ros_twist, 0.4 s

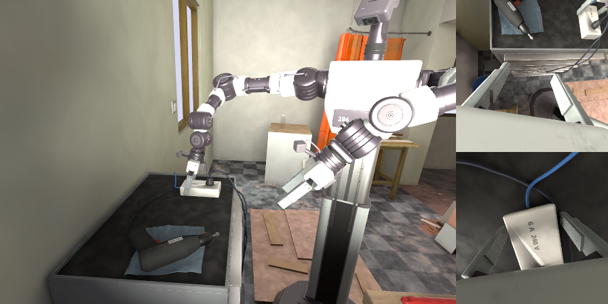R 321 -617 988, 10 -22 -97, -90 -43 0, 104. L 494 -145 1160, 11 -63 -77, -98 -18 0, 80. Camera 1059 -3 1463, -83 -47 -31, -50 87 2

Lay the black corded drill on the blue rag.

right_twist: {linear: {x: -0.002, y: 0.001, z: -0.001}, angular: {x: 0.00, y: 0.01, z: 0.00}}
right_gripper: {position: 0.078}
left_twist: {linear: {x: 0.000, y: 0.000, z: 0.000}, angular: {x: 0.00, y: 0.00, z: 0.00}}
left_gripper: {position: 0.080}
